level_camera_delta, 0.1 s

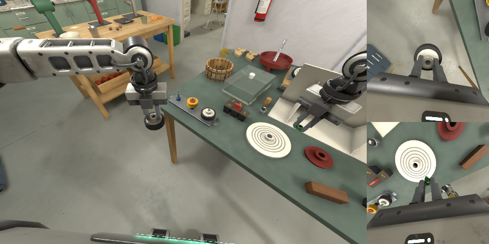R 387 347 273, 0 100 0, 52 0 -86, 16. L -103 347 313, 0 100 0, 100 0 5, 25. Base. Camera 518, 0 77 64, 100 0 0

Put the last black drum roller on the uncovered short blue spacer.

R500500500500500500484 L501499499500500500475 B546497442
